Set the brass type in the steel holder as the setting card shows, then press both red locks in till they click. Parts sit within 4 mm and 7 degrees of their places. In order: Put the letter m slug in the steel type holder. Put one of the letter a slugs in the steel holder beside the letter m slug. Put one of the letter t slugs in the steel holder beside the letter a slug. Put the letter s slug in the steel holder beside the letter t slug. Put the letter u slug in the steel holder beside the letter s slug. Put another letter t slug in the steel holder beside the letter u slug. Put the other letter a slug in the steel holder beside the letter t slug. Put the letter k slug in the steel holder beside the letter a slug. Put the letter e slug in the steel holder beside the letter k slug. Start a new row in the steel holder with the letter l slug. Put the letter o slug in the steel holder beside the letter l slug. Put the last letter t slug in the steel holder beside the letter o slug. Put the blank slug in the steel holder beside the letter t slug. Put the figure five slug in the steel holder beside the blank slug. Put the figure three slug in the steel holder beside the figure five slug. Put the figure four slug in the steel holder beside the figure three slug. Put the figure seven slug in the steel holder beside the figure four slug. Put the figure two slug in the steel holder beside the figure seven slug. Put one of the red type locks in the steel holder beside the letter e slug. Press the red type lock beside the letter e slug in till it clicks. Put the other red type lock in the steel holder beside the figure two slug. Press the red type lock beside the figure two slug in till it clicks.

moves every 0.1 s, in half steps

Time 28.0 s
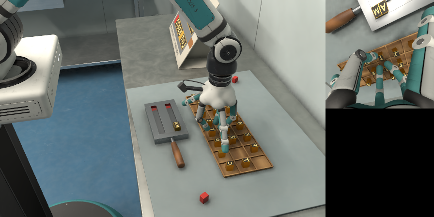C538 R531649420495600498591505542024t500479647i613463629m512516646r488516647l387463629e465511417

hold
hold
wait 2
R497506506
R494516511
R496520507
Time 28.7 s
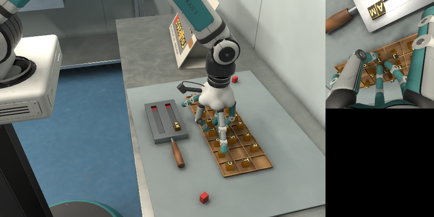C538 R531651422495600498591505542024t500479647i613463629m512516646r488516647l387463629e466512418

R499518501t500502500m499499501r502498500
R499514499t500506500m497497501r504495500
R499506499m497496500
R499500499t500506499m496495499r504495499
Rt500502499m499498499r502498499
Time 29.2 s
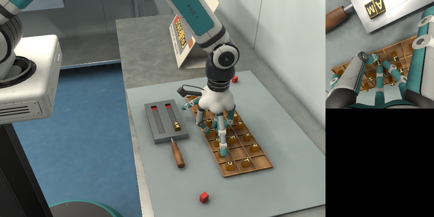C538 R531654422496600498591505542016t500484647i613463629m509512647r491513648l387463629e467513418

Ri499501501r501497498l502501502
Rl503501503
R499496499i498501502
R499480499i498501502l503501502
R496460499
R489442503
